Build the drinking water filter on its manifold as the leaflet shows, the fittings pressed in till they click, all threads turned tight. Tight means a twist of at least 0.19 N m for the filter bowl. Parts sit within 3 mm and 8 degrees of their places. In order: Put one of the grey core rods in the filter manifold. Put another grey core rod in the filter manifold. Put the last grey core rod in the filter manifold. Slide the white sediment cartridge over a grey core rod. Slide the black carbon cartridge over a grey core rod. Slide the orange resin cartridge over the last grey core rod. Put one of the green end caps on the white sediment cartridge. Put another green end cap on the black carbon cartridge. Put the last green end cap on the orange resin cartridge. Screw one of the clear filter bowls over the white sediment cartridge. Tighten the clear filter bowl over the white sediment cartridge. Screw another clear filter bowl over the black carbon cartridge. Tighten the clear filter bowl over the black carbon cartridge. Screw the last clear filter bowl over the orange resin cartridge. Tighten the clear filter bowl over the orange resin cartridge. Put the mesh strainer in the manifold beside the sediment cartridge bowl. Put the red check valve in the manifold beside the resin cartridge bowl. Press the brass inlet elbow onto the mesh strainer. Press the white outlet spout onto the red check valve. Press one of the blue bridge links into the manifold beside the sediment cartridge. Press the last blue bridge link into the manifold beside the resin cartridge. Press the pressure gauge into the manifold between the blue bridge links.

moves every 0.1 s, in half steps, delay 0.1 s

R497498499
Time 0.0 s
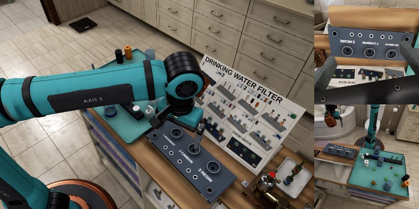C548 R509644347500600500416500555110

E495510
E482535
E465569
E450598
E444609
E450598
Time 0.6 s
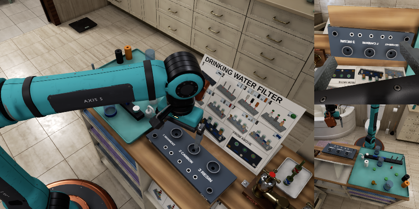C548 R509644347500600500416500555110

E466567
hold
hold
hold
hold
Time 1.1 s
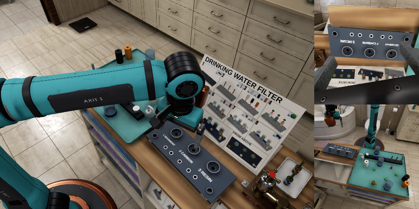C548 R509644347500600500416500555110

hold
hold
R479502523500500500460
R463508550500502500460
R440516584500504500460
R424522607500504500460
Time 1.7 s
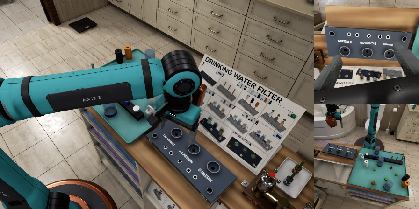C548 R507645351500600500416500555079

R414526620500504500460
R409528626502504499470
R406528629502504499500
R407528632502504499500
R406528631502506499500
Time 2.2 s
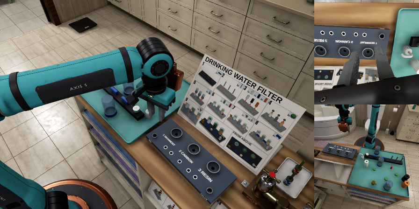C548 R491650373501600500418501557028

R407528632
R408530629501506502500
R408530631
R407530630501504502500
R408528631503504500500
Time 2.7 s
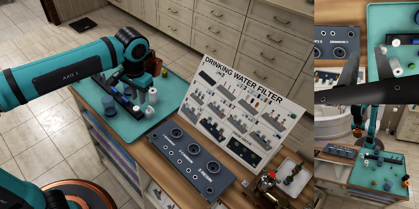C548 R475656397501600499420501560028

R407528630503506500500
R408528630
R407530632501506502500
R408530633
R408530632501506502500
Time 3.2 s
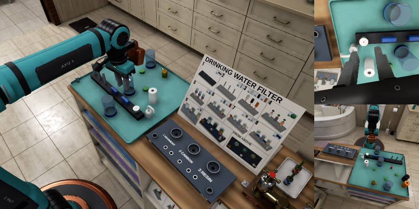C548 R458661422501600499422501562028

R409528632
R408530631503506500500
R408530630
R409530631503506500500
R408530633
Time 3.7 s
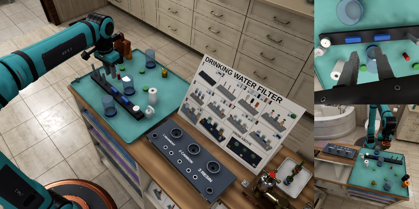C548 R442667446501600500424501565028

R409530631501506502500
R409534630
R413540625501504502500
R418544616501504501500
R437548592501504501500
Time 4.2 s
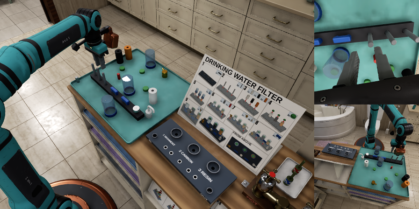C548 R425674470501600500426501567028

R456544564
R476534536
hold
hold
hold
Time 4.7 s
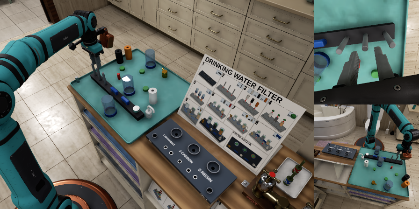C548 R418681480500600500427500568028

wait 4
R500494497
hold
hold
hold
R500498497
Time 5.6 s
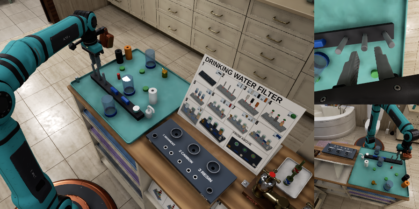C548 R418681481500600500427500568028

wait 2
R500514494
R500532494
R500550492
R500558492
R500554492
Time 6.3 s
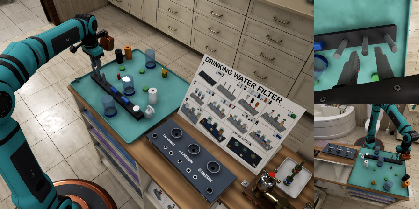C548 R418685480500600500427500568028

R500544492
R500528494
hold
hold
hold
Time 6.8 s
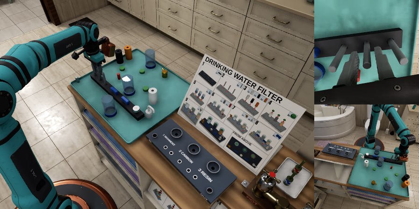C548 R418693479500600500427500568028

hold
R500498497500500500472
hold
hold
hold
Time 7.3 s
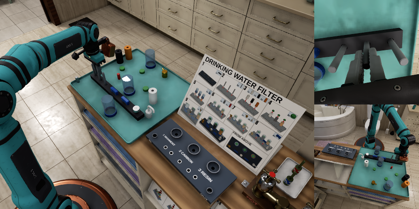C548 R418693479500600500427500568011

R501494499
R500472500
R501444499
R502408496
R504380493
R512362486
R521354478
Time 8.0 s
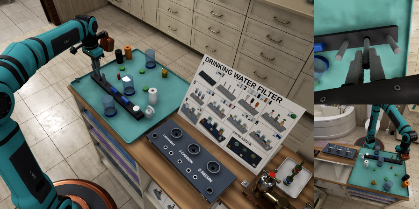C548 R418683479500600500427500568011

R534360463
R550372448
R569400430
R585430415
R598466403
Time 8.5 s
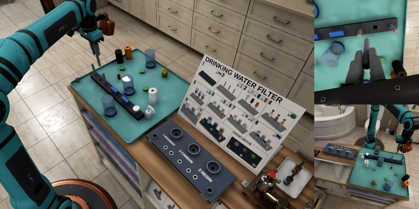C548 R425658473500600500427500568011

R604492395
R610512392
R611522391
R611528391
R610530389
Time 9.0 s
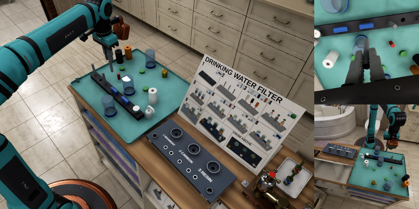C548 R444655455500600500427499568011

R610530389
R611532388
R611532391
R613532389
R611530391
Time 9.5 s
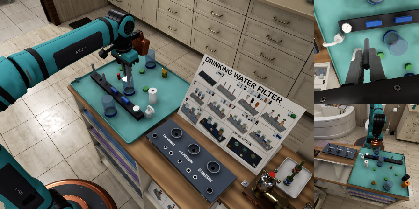C548 R464661435499600500427499568011

R611530391
R610530389
R611532391
R611532391
R611534391
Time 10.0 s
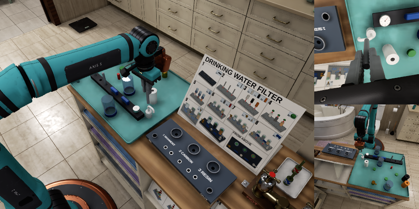C548 R485667415500600501427499568011

R610538392
R607542395
R594548407
R576552423
R550554448
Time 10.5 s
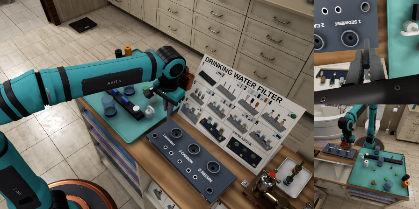C548 R505674395500600501427499568011

R526552470
R510538488
R502522496
hold
hold
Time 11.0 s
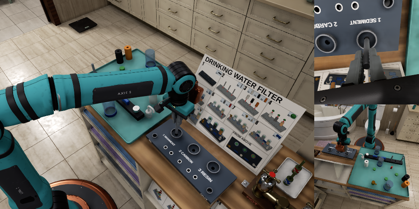C548 R512683389500600500427500568011

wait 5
R496496501
hold
hold
R496498501
R496500501
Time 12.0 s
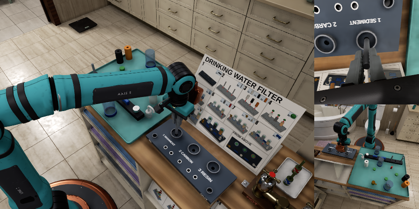C548 R512683389500600500427500568011

R496504501
R497508500
R496510498
R499512499
R497512500
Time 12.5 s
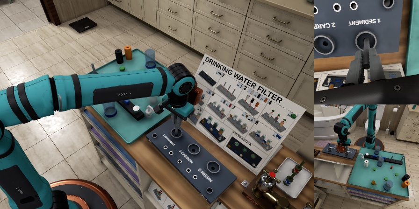C548 R512685389500600500427500568011

R497512500
R497514500
R497514500
R497512500
R497512500
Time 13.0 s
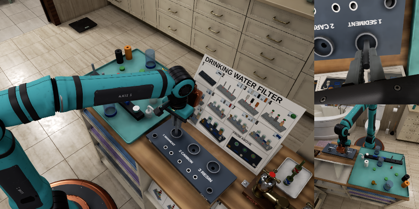C548 R512688389500600500427501568011

R497510500
hold
hold
hold
R497500500500502500517
hold
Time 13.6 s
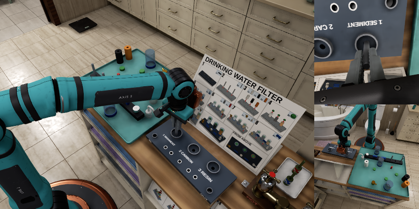C548 R512689389500600500427501568011

hold
hold
R497492500
R497470500
R497446500
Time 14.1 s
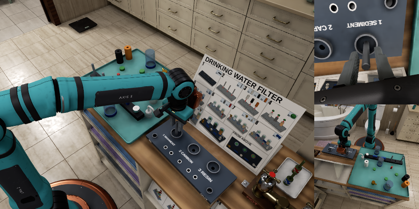C548 R512690389500600500427500569028

R494426503
R487420510
R465430530
R441444554
R416462580
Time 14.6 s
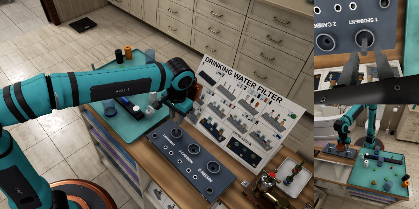C548 R510679390500600500427500569028

R398474596
R388486606
R384492610
R382496611
R382500612
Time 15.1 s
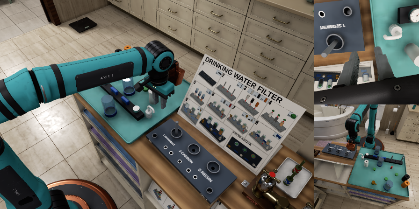C548 R493674407501600499427501569028

R382500611
R381500613
R381500613
R381500613
R382500611
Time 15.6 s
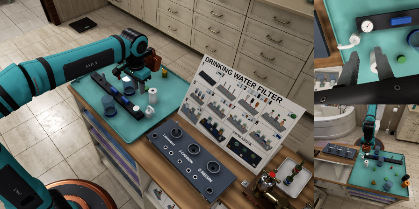C548 R472674428501600499427501569028

R384500613
R384500613
R382502614
R382502614
R381500613
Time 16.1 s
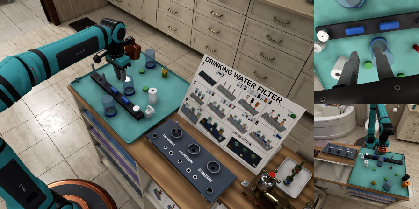C548 R451674449501600499427501569028

R382500611
R382502611
R384502613
R385506612
R388512609
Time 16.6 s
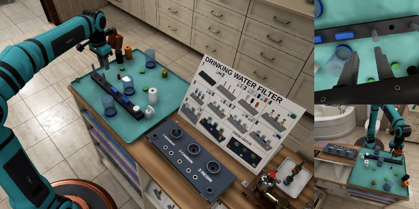C548 R429675470501600499427501569028

R397520600
R417526578
R440530556
R467524532
hold
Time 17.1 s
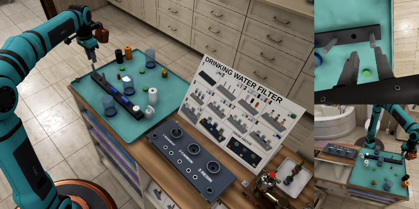C548 R411678488501600499427501569028

hold
hold
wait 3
R502498496
R504498496
hold
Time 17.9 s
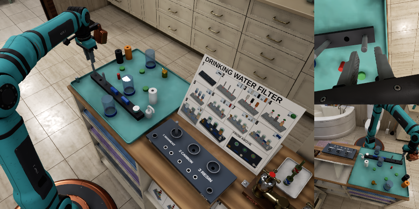C548 R409681490500600500427501569028

hold
hold
R500496497
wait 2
R502514496
R500532494
R502550493
R500558494
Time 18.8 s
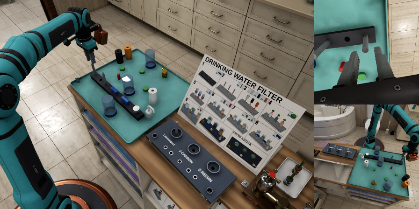C548 R409682489500600500427501569028

R502554493
R502546496
R502530496
hold
hold
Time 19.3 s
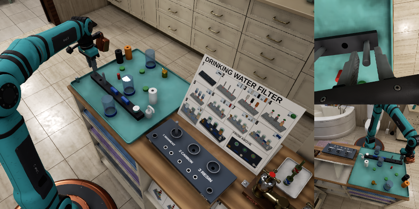C548 R410692489500600500427501569028

hold
R500498497
hold
R500498497500500500472
hold
hold
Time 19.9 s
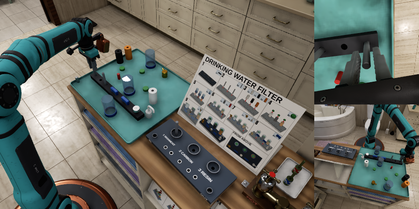C548 R410693489500600500427501569013

hold
R500492497
R500472497
R502442496
R505408490
R510382482
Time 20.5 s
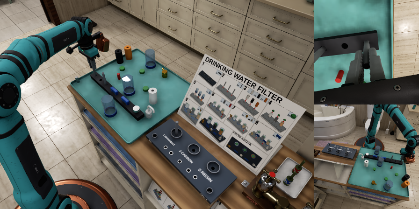C548 R410690489500600499427501569011

R524374461
R540376437
R558398412
R571422392
R580448378
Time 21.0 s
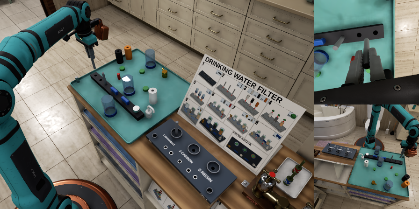C548 R414669482500600500427500569011

R585470369
R588488367
R590498365
R591506367
R593510368
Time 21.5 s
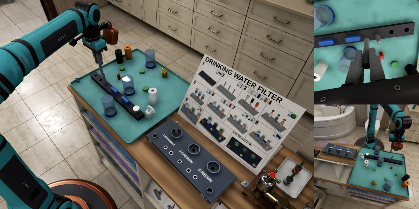C548 R430663459500600500427500569011

R594512369
R598512371
R601512374
R604512377
R606514380
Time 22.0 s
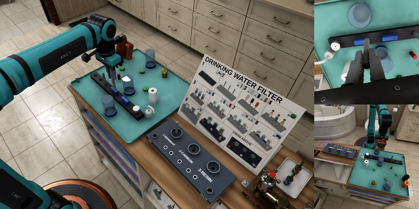C548 R447665435500600500427500569011

R611514381
R613514384
R618512389
R620512391
R620512394
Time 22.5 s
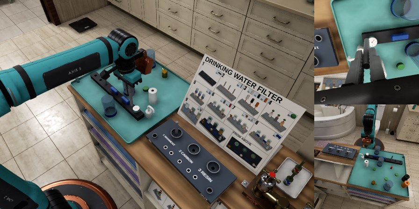C548 R468668413500600500427500569011

R624514396
R626514400
R628514403
R631514406
R633516407
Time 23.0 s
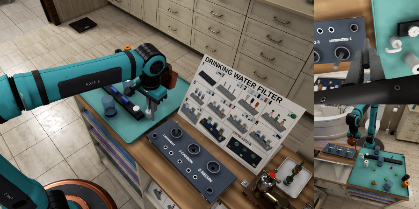C548 R491670395500600500428500569011

R633516407
R631522409
R628526411
R612534421
R594540436
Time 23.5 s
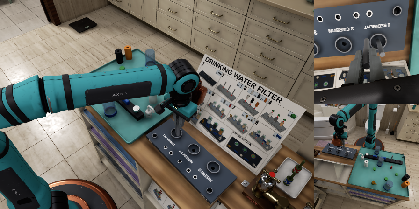C548 R515674378500600500428500569011

R561546456
R535548475
R514536489
R504522496
hold
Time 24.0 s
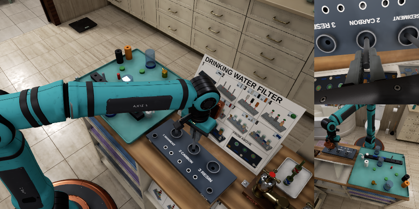C548 R527682369500600500427500569011

hold
hold
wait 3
R496496501
hold
hold
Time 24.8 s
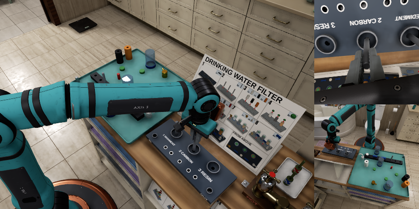C548 R528684369500600500427501569011

R496498501
R496500501
R496504501
R496506501
R497510500
R497510500
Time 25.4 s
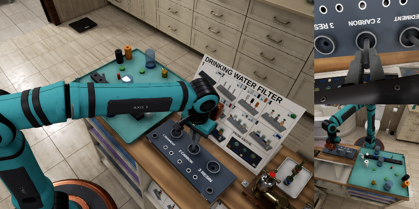C548 R527684370500600500427501569011

R499512499
R497512500
R497514500
R497498500
R497492500
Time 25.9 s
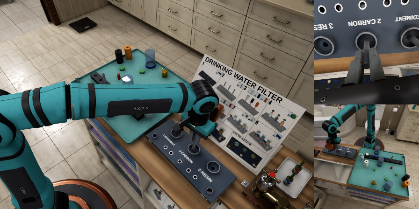C548 R527686370501600500427501569011

hold
hold
hold
hold
hold
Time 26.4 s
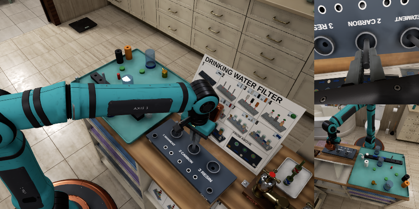C548 R527685370500600500427501569011

R497496500
R497494500
hold
R496494498
R496500498
R496506498
R497510500
R497514500
